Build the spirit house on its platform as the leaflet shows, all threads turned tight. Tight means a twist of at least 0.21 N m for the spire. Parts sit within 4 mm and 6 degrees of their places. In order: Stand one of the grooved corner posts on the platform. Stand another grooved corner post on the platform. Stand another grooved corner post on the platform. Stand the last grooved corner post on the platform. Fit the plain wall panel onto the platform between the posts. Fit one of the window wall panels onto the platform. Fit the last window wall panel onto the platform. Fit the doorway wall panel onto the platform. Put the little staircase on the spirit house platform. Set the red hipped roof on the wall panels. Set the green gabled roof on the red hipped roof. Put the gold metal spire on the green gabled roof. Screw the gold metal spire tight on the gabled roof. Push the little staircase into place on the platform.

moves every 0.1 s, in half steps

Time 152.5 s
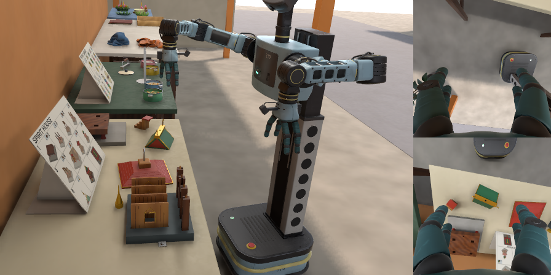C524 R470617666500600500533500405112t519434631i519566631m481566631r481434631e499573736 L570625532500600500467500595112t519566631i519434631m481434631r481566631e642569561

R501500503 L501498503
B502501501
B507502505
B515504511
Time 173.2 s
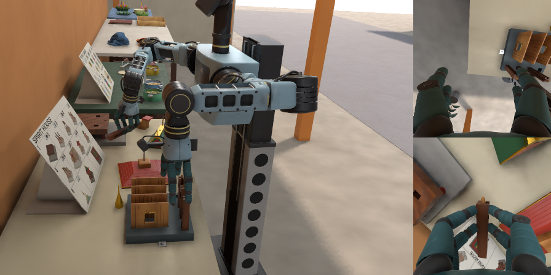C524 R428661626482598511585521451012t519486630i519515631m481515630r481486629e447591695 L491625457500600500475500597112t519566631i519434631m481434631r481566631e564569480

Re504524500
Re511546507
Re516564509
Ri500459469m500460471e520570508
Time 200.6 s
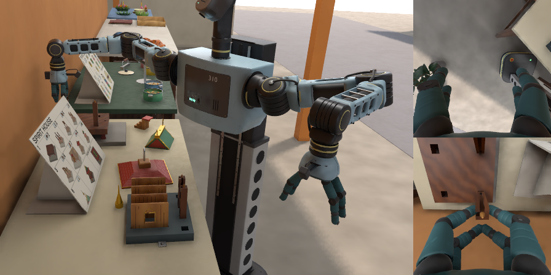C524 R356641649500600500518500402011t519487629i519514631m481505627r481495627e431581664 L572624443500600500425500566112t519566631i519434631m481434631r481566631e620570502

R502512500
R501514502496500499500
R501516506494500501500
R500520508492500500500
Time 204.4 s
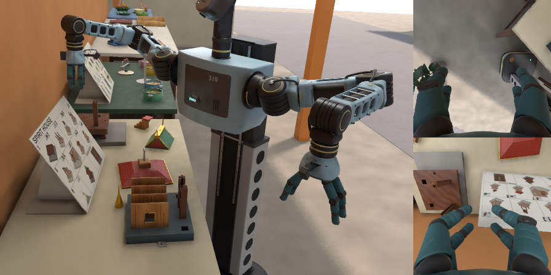C524 R387612613498600501518501402032t519476631i519524631m481523631r481476631e438575668 L572624443500600500425500566112t519566631i519434631m481434631r481566631e620570502

R604514358
R604518358
R606520359
R606522359
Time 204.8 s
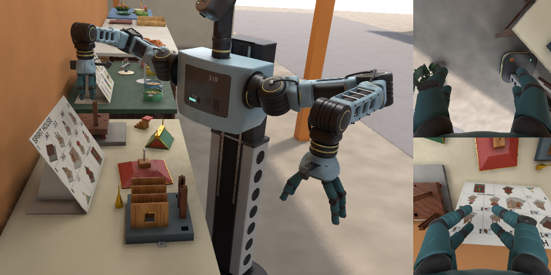C524 R403615590499600501517501401032t519476631i519524631m481523631r481476631e429577661 L572624443500600500425500566112t519566631i519434631m481434631r481566631e620570502

R606524361
R608528361498500500500
R609530364e402572345
R611530364e418564328
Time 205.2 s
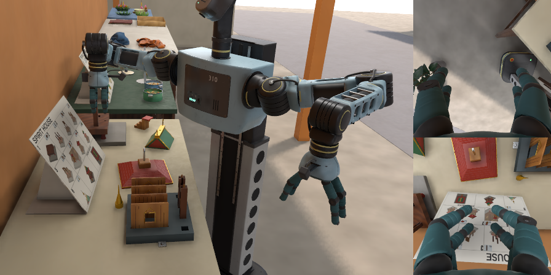C524 R420619568499600501516501401032t519476631i519524631m481523631r481476631e412588642 L572624442500600500425500566112t519566631i519434631m481434631r481566631e620570502

R613530365496500499500e439536327
R616532368e457508329
R619536372e477484330
R622538377498500500500e494480328
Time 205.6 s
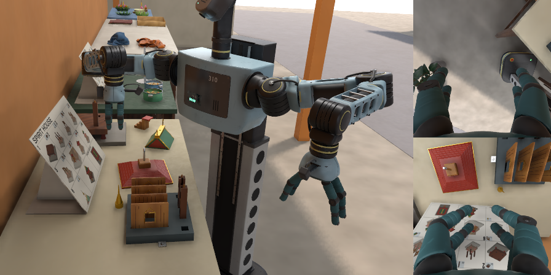C524 R437624547500600501516501401032t519476631i519524631m481523631r481476631e403592615 L572625442500600500425500566112t519566631i519434631m481434631r481566631e620570502

R625540382e510484330
R628544387e525486335
R632548396e542494342
R636552405e557502349
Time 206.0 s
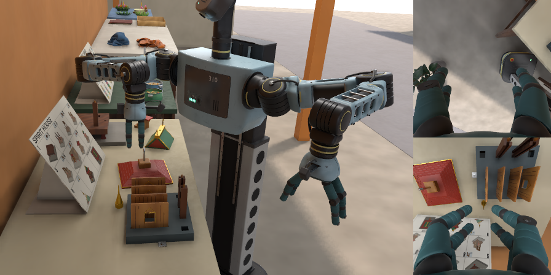C524 R457631529499600501516502401032t519476631i519524631m481523631r481476631e406589588 L572625442500600500425500566112t519566631i519434631m481434631r481566631e620570502

R642558421
R646564441
R636568467
R619566492
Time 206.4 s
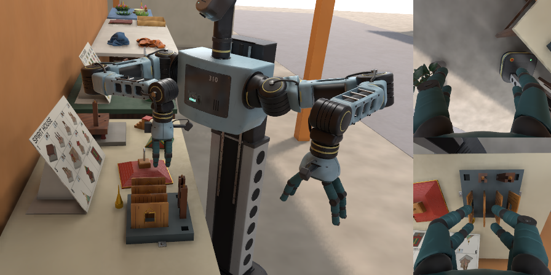C524 R479641520499600501516502401032t519476631i519524631m481524631r481476631e417592567 L572625442500600500425500566112t519566631i519434631m481434631r481566631e620570502

R586560510
R555550517
R529534515
hold
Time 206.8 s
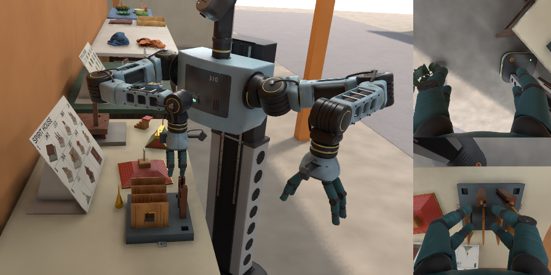C524 R488649521499600500516501401032t519476631i519524631m481524631r481476631e423597561 L572625442500600500425500566112t519566631i519434631m481434631r481566631e620570502

hold
R501502502498502500500
hold
hold
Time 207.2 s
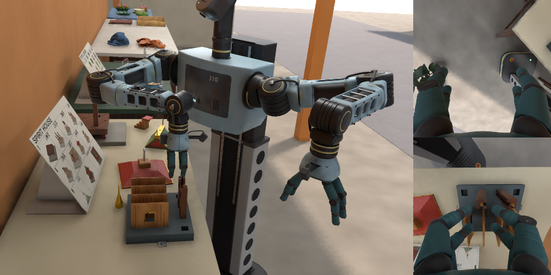C524 R488649521500600500515500401032t519476631i519524631m481524631r481476631e423597561 L572625442500600500425500566112t519566631i519434631m481434631r481566631e620570502

R499500504500500500500
hold
R500502502
R501518502
R501536502
R501550504
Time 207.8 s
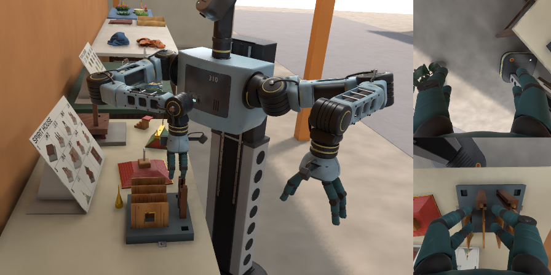C524 R488652521500600500515500401032t519476631i519524631m481524631r481476631e423598561 L572625442500600500425500566112t519566631i519434631m481434631r481566631e620570502

R499552506500498500500t500505500i500494500m500494500r500506500
R499538504t500511500i500488500m500488500r500512500
Rt500511500m500488500r500512500
Rt500504499i500494498m500494498r500506498
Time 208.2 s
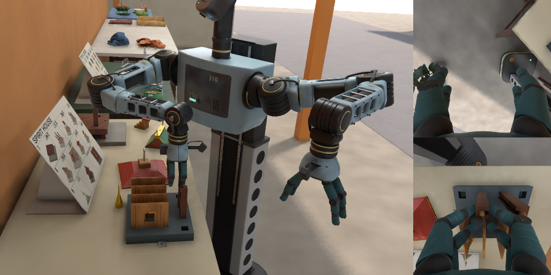C524 R488659522500600500516500401016t519484631i519516631m481515631r481485631e423601562 L572625442500600500425500566112t519566631i519434631m481434631r481566631e620570502

Rt500513494i500479490m500480490r500520490
Rt500524486i500463476m500467477r500533477
R500498502t500530481i500457467m500462470r500538470
R499480504t500529482m500468474r500532474
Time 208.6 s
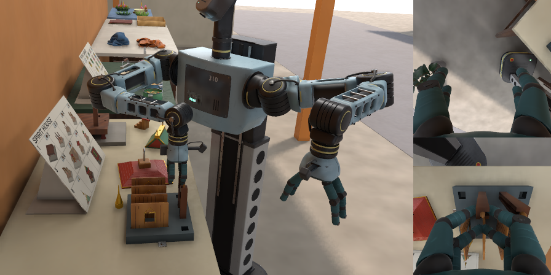C524 R488659522500600500516500401012t519486629i519515630m481505626r481495626e423602562 L572625442500600500425500566112t519566631i519434631m481434631r481566631e620570502

R499460504i500457467m500468474r500532474
R499434504t499528484e498464493
R498416501
R490390500
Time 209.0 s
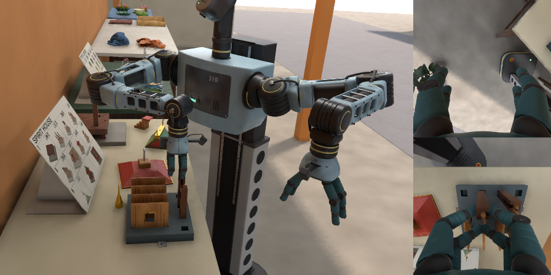C524 R488651522500600500516500401012t518487629i519515630m481505626r481495626e423597561 L572625442500600500425500566112t519566631i519434631m481434631r481566631e620570502

R476370498
R451358497e479426520 Le499498498
R426354499e466410539
R398362506e456400563
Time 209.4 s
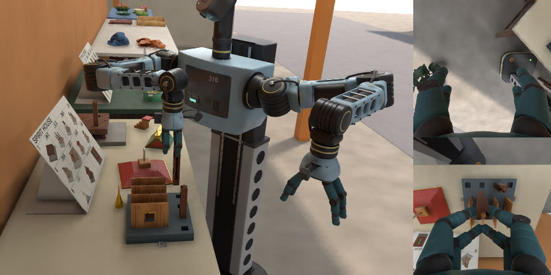C524 R482630521500600500516500401012t518487629i519515630m481505626r481495626e420587564 L572625442500600500425500566112t519566631i519434631m481434631r481566631e620570502

R378374518e448410586
R365396539e444420612
R357416562e444444630
R356438585e446472645
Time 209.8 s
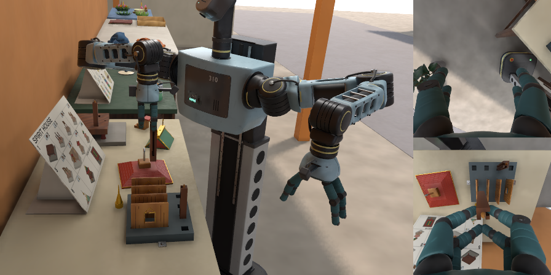C524 R462612525500600499516499401012t518487629i519515630m481505626r481495626e411574580 L572625442500600500425500566112t519566631i519434631m481434631r481566631e620570502

R361456606e454498656
R371474623e464518664
R381486636502500500500e481524674
R393498647
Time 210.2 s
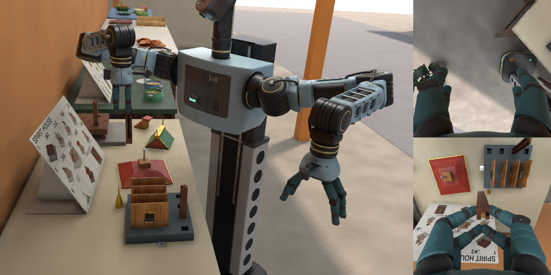C524 R441606542500600498517498401012t518487629i519515630m481505626r481495626e404575606 L572625442500600500425500566112t519566631i519434631m481434631r481566631e620570502

R401504655t501528484i499457466
R412510662504498501500
R419514666
R427518667
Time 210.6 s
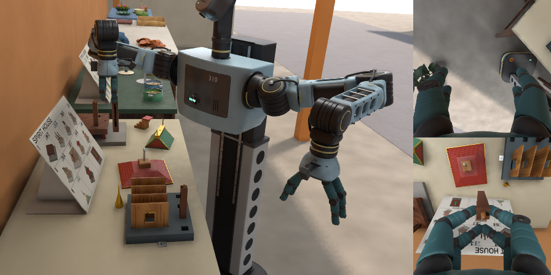C524 R426607566500600498517498402012t519487629i519515630m481505626r481495626e409581636 L572625442500600500425500566112t519566631i519434631m481434631r481566631e620570502

R432522671
R438524672
R444524674e654518638 Le500500500
R448526675e669494617
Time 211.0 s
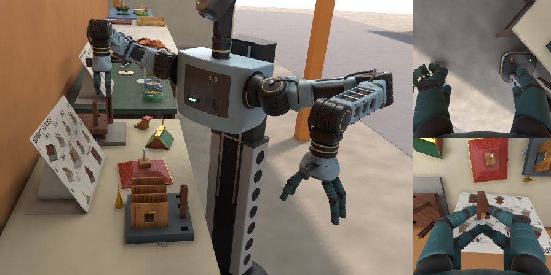C524 R415611592500600498518498402012t519487629i519515630m481505626r481495626e428586662 L572624443500600500425500566112t519566631i519434631m481434631r481566631e620570502

R450526675504500501500e681462595
R451524676e671456568
R451524677e648468544
R453524678
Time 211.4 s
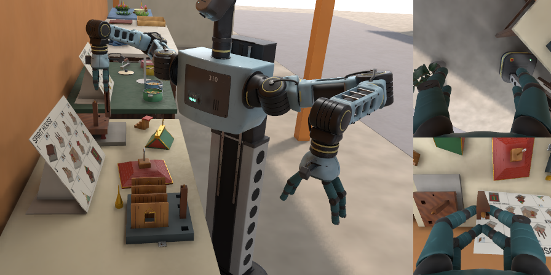C524 R407615619501600498518498402012t519487629i519515630m481505626r481495626e455582675 L572624443500600500425500566112t519566631i519434631m481434631r481566631e620570502

R451528677i499456465
R451530677504500501500
R451532676
R450534675e518510502
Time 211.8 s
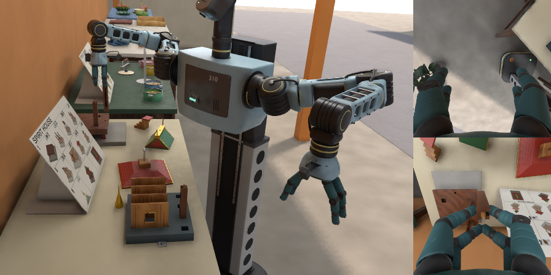C524 R399619646500600498518498402012t519487629i519514630m481505626r481495626e467582677 L572624443500600500425500566112t519566631i519434631m481434631r481566631e620570502

R446536672504500501500 Le500502500
R437540666e476506498
R432548654
R428556627
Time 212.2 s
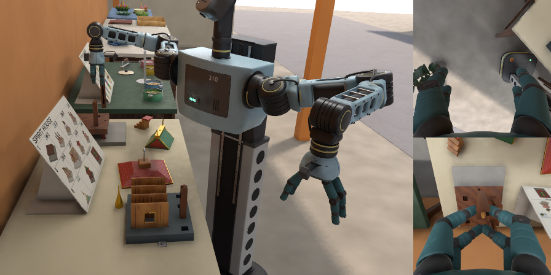C524 R390625672501600498518498402012t519487629i519514630m481505626r481495626e464583677 L572624443500600500425500566112t519566631i519434631m481434631r481566631e620570502

R434566595
R449566560
R468560531
R485540513
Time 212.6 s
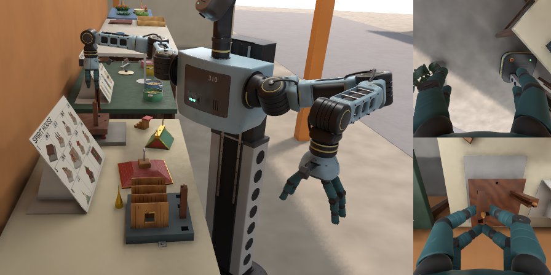C524 R381635684501600499518499402012t519487629i519514630m481505626r481495626e456585676 L572624443500600500425500566112t519566631i519434631m481434631r481566631e620570502

Rt500527485i499456465
hold
hold
hold
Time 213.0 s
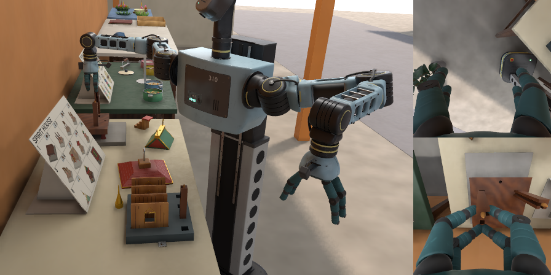C524 R380638685500600500518500402012t519487629i519514630m481505626r481495626e456585676 L572624443500600500425500566112t519566631i519434631m481434631r481566631e620570502

R500506498500498500500
R499512496500496500500
R499514496
R499514496
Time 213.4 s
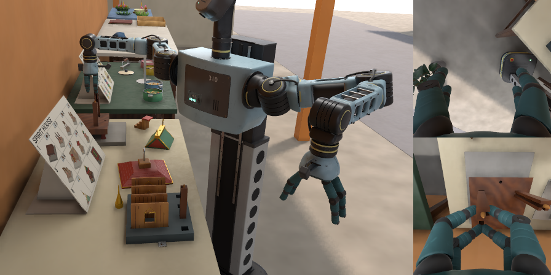C524 R380640684500600500520500402012t519487629i519514630m481505626r481495626e456586676 L572624443500600500425500566112t519566631i519434631m481434631r481566631e620570502

R500512498
R500512498
R500512500
R502512500
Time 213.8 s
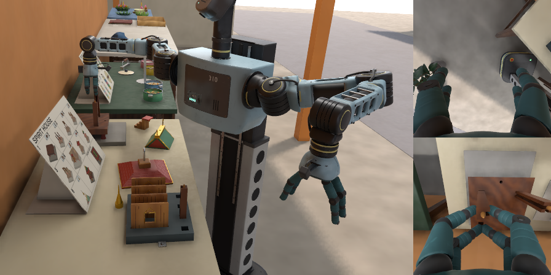C524 R380642684500600500520500402012t519487629i519514630m481505626r481495626e456586676 L572624443500600500425500566112t519566631i519434631m481434631r481566631e620570502

R501514502498500500500
R501516504496500501500
R501522506494500501500
R500524508494500501500i499456464
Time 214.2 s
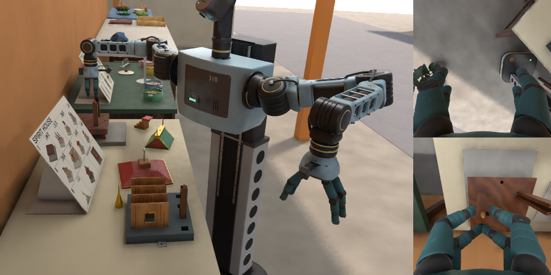C524 R380645685500600498520498402012t519487629i519514630m481505626r481495626e456587676 L572624443500600500425500566112t519566631i519434631m481434631r481566631e620570502

R501522506
R501516502
hold
hold
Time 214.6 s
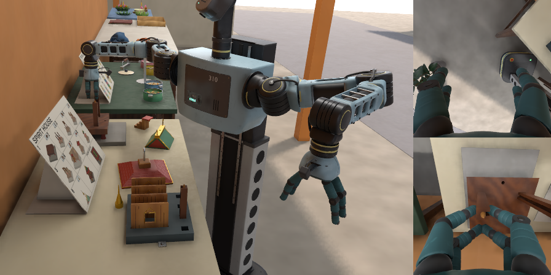C524 R380647685500600496520496402012t519487629i519514630m481505626r481495626e455588675 L572624443500600500425500566112t519566631i519434631m481434631r481566631e620570502

hold
R500502502
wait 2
Rt500514494i500474486m500482489r500518489
Rt500499500i500499500m500499500r500499500
Rt500498500i500502500m500502500r500498500
Rt500496500i500504500m500504500r500496500
Rt500493500i500507499m500511501r500490501
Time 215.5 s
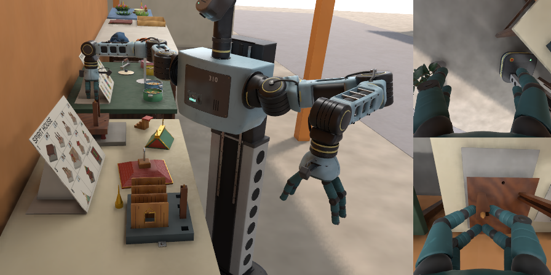C524 R380647685500600496520496402018t519483629i519517631m481507627r481492627e455588675 L572624443500600500425500566112t519566631i519434631m481434631r481566631e620570502

Rt500491501i500508500m500513503r500488503
Rt500495501i500506500m500513503r500488503
Ri500503501m500509503r500491503
R500490500t499500501m500506502r500494502
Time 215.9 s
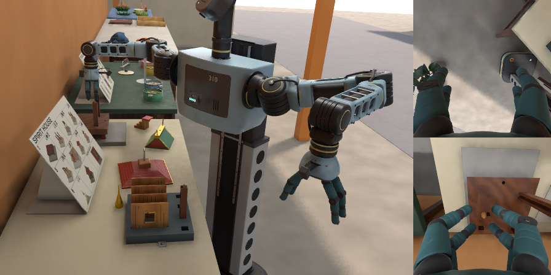C524 R380647686500600496520497402032t519476630i519524630m481520630r481480630e455588675 L572624443500600500425500566112t519566631i519434631m481434631r481566631e620570502

R500472500
R500452500498500500500
R502436500
R504432491500500500500m500501500r500499500
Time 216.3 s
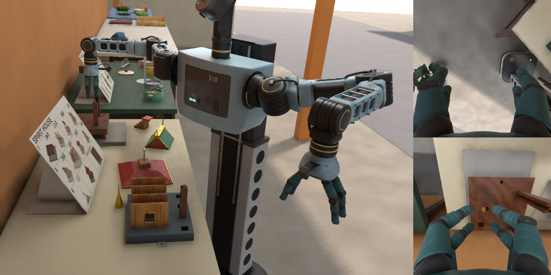C524 R380642686500600496520496402032t518476631i519525631m481523631r481477631e455587675 L572624443500600500425500566112t519566631i519434631m481434631r481566631e620570502

R508440475502500500500
R517452448504500499500
R524460417504500499500e523498506
R532466384504500499500e528498505 Le500500500
